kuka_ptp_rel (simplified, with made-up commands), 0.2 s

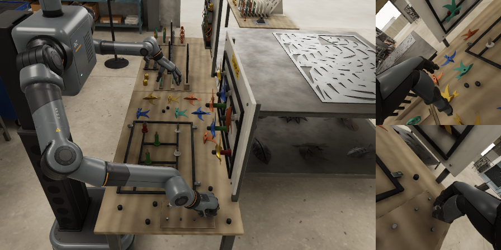R joints 18 54 -43 79 59 -25 1, 588 -357 26, 5 4 -100, 94 34 6, 9, tips 16 34 124, 25 61 125, 6 59 125, -13 40 63. L joints -28 43 7 125 42 -57 1, 414 402 152, -1 0 -100, -99 16 1, 96, tips 17 13 122, 29 -106 123, 6 -107 125, -18 -107 121. Torso joints 775. Base. Camera 486 -966 913, 3 79 -62, 100 -1 4

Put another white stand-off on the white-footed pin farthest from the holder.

R: PTP_REL {A1 -0.29, A2 0.32, A3 0.37, A4 0.90, A5 -0.69, A6 -0.43, A7 0.79}
R: GRIP(0.0)
R: SET_ring({ring_x 0.0, ring_y 0.0, ring_z -1.4})
L: PTP_REL {A1 -0.06, A2 -0.01, A3 0.03, A4 0.03, A5 0.02, A6 0.03, A7 -0.03}
